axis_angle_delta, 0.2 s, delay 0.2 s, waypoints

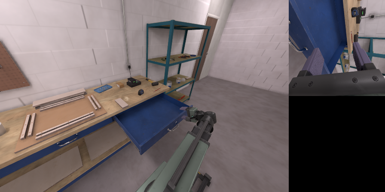R 267 -493 1007, 92 0 -40, 40 0 92, 66. Base. Camera 24 112 1513, 65 -55 -52, -65 -76 0

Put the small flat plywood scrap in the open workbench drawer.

position: 0.0 0.0 2.7; rotation: -0.02 0.99 0.11 1.8
